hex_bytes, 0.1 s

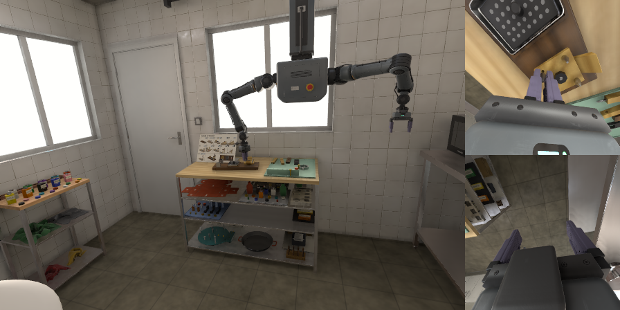R 1123 318 1601, 0 100 0, 95 0 -33, 94. L 74 566 2013, 0 100 -1, 82 0 57, 11. Base. Camera 655, -2 25 97, 100 7 0

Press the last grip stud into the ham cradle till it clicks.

80080080080080080000080080481B800800800FFF800800800
